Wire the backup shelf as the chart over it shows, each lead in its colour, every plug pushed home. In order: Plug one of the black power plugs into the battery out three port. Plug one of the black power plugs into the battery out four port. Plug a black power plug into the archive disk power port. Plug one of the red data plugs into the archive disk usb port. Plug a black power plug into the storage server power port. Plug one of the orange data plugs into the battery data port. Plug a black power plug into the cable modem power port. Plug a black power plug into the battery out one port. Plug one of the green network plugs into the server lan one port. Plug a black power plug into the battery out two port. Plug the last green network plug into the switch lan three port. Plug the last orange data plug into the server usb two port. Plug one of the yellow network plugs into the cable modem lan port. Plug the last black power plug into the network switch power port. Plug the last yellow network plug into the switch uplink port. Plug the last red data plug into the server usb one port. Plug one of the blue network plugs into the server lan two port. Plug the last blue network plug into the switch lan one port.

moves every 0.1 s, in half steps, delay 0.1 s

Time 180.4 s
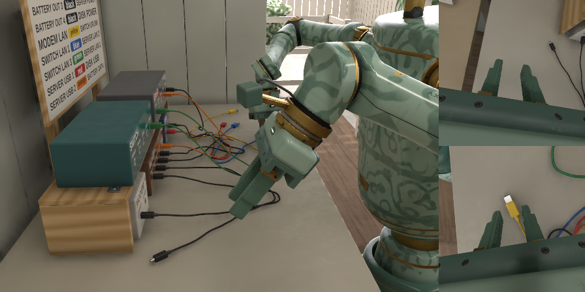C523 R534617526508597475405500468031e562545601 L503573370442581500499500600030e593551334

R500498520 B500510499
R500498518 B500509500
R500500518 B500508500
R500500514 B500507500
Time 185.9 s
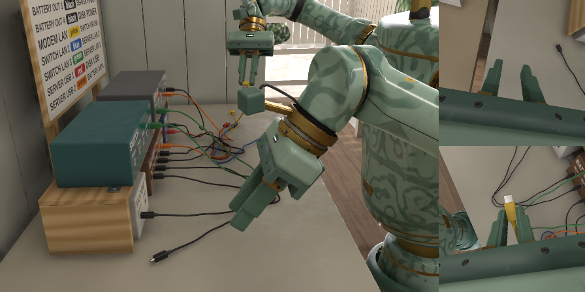C523 R509563492481583447406501535015e554519583 L503573365442581500499500600030e593551328

R451558429498556502500
R453570433498552500500
R457576437498552500500
R459578439500550500500
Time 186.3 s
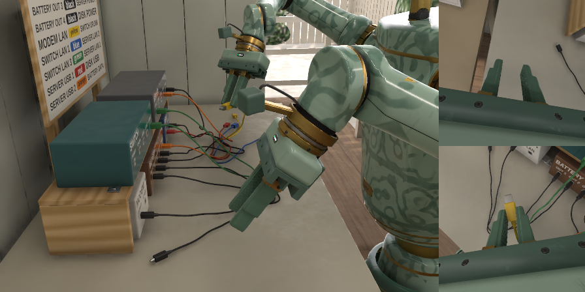C523 R499575477461582459428500569015e541512564 L503573365442581500499500600030e593552328

R459578441500550500500
R457578441500550500500
R459580441500550502500
R459580441500550502500
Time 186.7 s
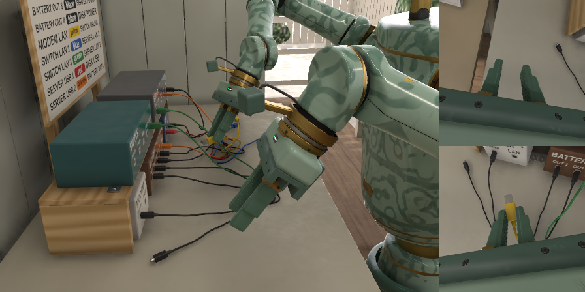C523 R489591465449583476458500591015e530515538 L503573365442581500499500600030e593552328

R459578443500550500500
R457576451500544500500
R455570459500536500500
R450558473500524502500
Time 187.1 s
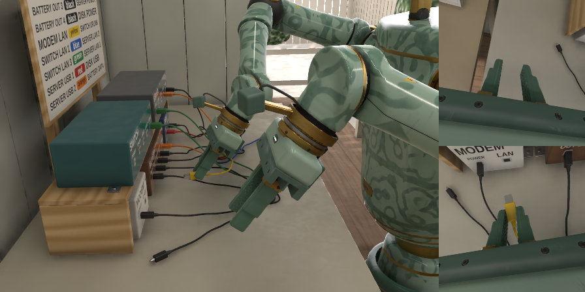C523 R479609452443582496493500600015e526526515 L503573365442581500499500600030e593552328

R448546483500514502500
R450536493e490566490
R458530501
R476518504
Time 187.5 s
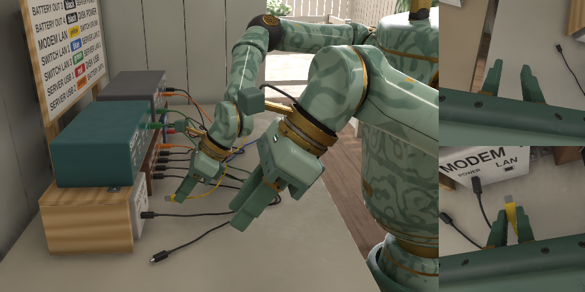C523 R470616450443582500499500600015e525539510 L503573365442581500499500600030e593552328

R492506502
hold
hold
hold
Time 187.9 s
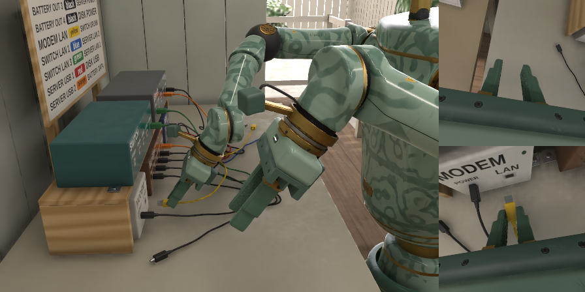C523 R468617450443582499499500600015e525540510 L503573365442581500499500600030e593552328

hold
R488498508
R476496512
R474496512
R480496506
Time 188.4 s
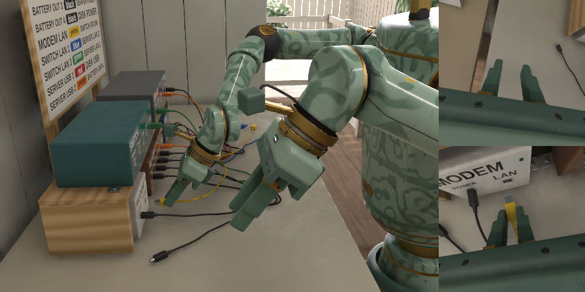C523 R464617452443582500499500600015e524541511 L503573365442581500499500600030e593552328

R482498502
R484498500
R484500500
R486498500
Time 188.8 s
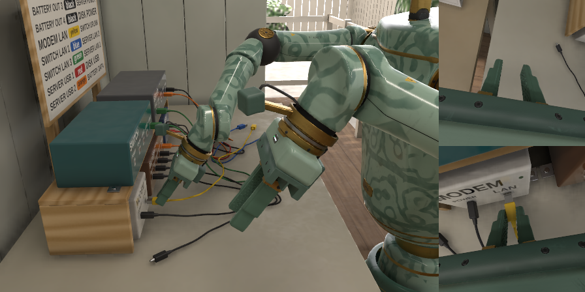C523 R460617452443582500499500600015e524543510 L503573365442581500499500600030e593552328

R490500502
hold
hold
hold
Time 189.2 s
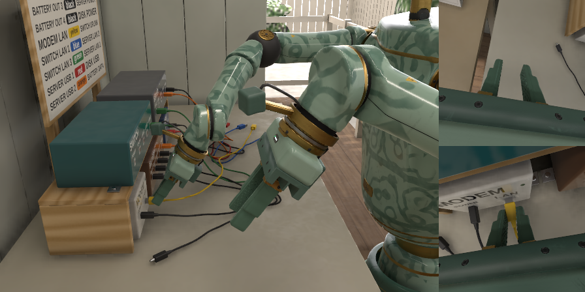C523 R459617452443582499499500600015e524543510 L503573365442581500499500600030e593552328

R486500500
R476500500
R474500502
R476502502
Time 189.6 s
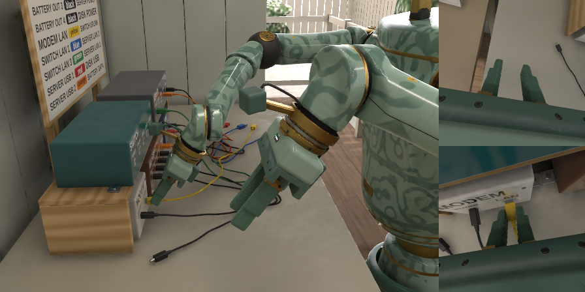C523 R458617452444583500499500600015e525545509 L504573365442581500499500600030e593552328

hold
hold
hold
R490500502
R498500502500500504512 L496504502
